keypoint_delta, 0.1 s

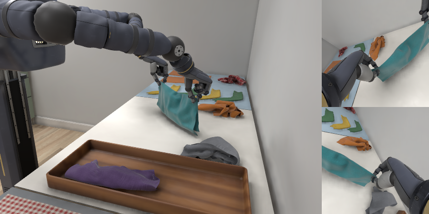R 131 257 794, 6 99 11, 87 -10 48, 0, tips 16 41 123, 16 56 124, 7 45 63, -10 43 56, -22 42 51. L 9 256 1017, 13 99 -8, -97 11 -24, 0, tips 16 -41 123, 17 -55 124, 7 -45 63, -10 -43 56, -22 -42 51. Base. Camera 401, 1 34 94, 100 -4 0

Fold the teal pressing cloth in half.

R483518491497501498504500502t500513495i502488496m500500501r500500500l500500500 L483517491500500500500500500t501489496i502512495m500501501r500500500l500500500 B500500500
